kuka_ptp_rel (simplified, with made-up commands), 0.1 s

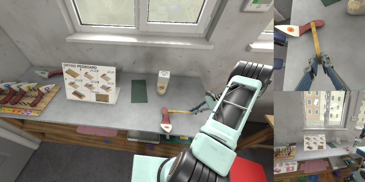R joints 33 67 -13 74 38 75 26, 458 -216 51, -6 62 -78, 100 4 -5, 13. Torso joints 409. Base. Head 6 49. Camera -4 142 763, 66 7 -75, 10 -99 0

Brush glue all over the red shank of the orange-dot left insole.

PTP_REL {A1 -1.39, A2 1.93, A3 0.11, A4 -3.76, A5 -0.11, A6 1.69, A7 3.60}
GRIP(9.1)
